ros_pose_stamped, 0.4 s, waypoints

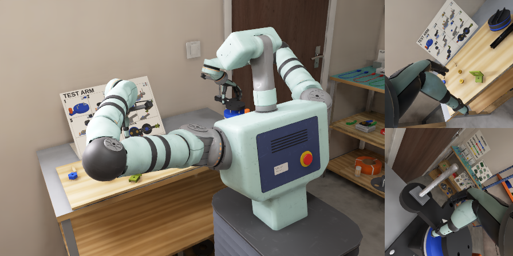R 573 -234 165, -6 -4 -100, 2 -100 3, 71, tips 13 -2 105, 18 82 106, 3 82 106. L 336 363 234, 0 0 -100, -100 0 0, 81, tips 13 10 103, 18 -89 104, 3 -90 105. Base. Camera -638 628 692, 80 -43 -41, -49 -87 -5
right_pose: {position: {x: 0.5729, y: -0.2336, z: 0.1651}, orientation: {x: 0.999, y: 0.011, z: -0.032, w: 0.017}}
right_gripper: {position: 0.0710}
right_thumb: {thumb_x: 0.0130, thumb_y: -0.0018, thumb_z: 0.1053}
right_index: {index_x: 0.0178, index_y: 0.0820, index_z: 0.1059}
right_middle: {middle_x: 0.0033, middle_y: 0.0816, middle_z: 0.1059}
left_pose: {position: {x: 0.3360, y: 0.3627, z: 0.2338}, orientation: {x: -0.707, y: 0.707, z: 0.001, w: 0.001}}
left_gripper: {position: 0.0806}
left_thumb: {thumb_x: 0.0127, thumb_y: 0.0104, thumb_z: 0.1033}
left_index: {index_x: 0.0178, index_y: -0.0890, index_z: 0.1043}
left_middle: {middle_x: 0.0035, middle_y: -0.0895, middle_z: 0.1053}
base: {forward: 0.0000, left: 0.0000, turn_left: 0.000}

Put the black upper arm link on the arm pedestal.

right_pose: {position: {x: 0.5732, y: -0.2332, z: 0.1600}, orientation: {x: 0.999, y: 0.010, z: -0.032, w: 0.016}}
right_gripper: {position: 0.0564}
right_thumb: {thumb_x: 0.0134, thumb_y: 0.0290, thumb_z: 0.1044}
right_index: {index_x: 0.0159, index_y: 0.0583, index_z: 0.1068}
right_middle: {middle_x: 0.0049, middle_y: 0.0707, middle_z: 0.1057}
left_pose: {position: {x: 0.3358, y: 0.3628, z: 0.2339}, orientation: {x: -0.707, y: 0.707, z: 0.000, w: 0.000}}
base: {forward: 0.0000, left: -0.0003, turn_left: 0.000}
